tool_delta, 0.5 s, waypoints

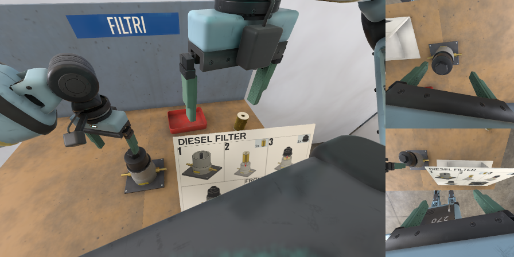R 54 143 191, 0 100 0, 93 0 36, 110. L -219 331 241, -1 100 -2, -98 0 18, 100. Base. Head -21 47. Camera 557, 0 73 69, 100 0 0

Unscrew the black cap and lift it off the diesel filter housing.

R500500501 L479479530500499535500 B500500500
